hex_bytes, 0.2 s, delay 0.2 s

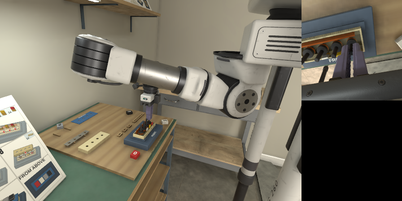R 10 357 727, 0 100 0, 37 0 93, 7. Base. Camera 450, 2 36 93, 100 -5 0

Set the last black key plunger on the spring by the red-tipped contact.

7FE802805800800800DE0800800800
